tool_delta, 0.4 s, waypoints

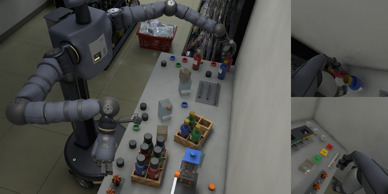R -112 836 495, 0 100 0, -15 0 -99, 38, tips 15 20 125, 23 74 125, 6 74 125, -10 40 66, -22 39 60. L 536 947 1348, 0 100 0, -91 0 -42, 40, tips 15 -19 124, 23 -74 125, 7 -75 125, -10 -40 66, -22 -40 59. Base. Camera 1927, 1 70 71, 100 -2 0

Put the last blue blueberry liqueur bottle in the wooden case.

R500500500500500500499t500500500i500500500m500500500r500500500l500500500 L501501538500500502491t500495500i500505500m500505500r500500500l500500500 B500500500
